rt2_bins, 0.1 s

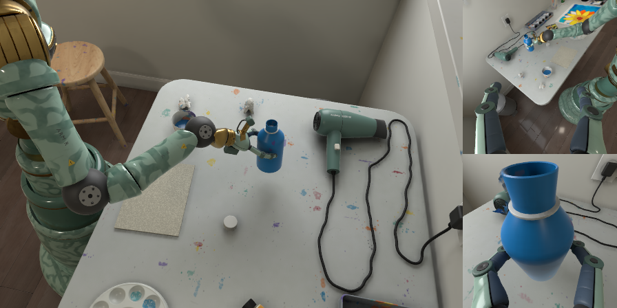R 435 -395 116, 82 -38 -42, -36 -92 13, 54, tips 0 -34 96, 0 31 97. L 359 99 416, 0 -81 -59, -97 14 -19, 83, tips 0 50 96, 0 -49 97. Camera 52 -788 787, 35 50 -79, 83 -55 2

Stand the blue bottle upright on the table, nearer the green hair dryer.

0 135 120 120 133 125 128 135 128 128 128 128 128 128 128 128 128 128 128 128 0 128 128 128 128 128 128
